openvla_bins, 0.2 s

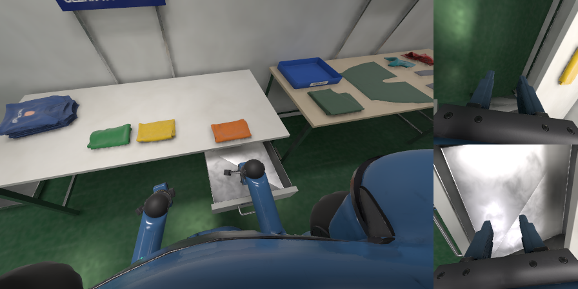R 127 157 767, -3 30 95, -20 -94 28, 46. L -235 216 712, -19 8 98, -31 -95 2, 40. Base. Head -12 55. Camera 1597, 0 -57 -82

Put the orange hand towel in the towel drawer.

128 128 128 128 128 128 125 128 128 128 128 128 128 110 128 116 128 128 128
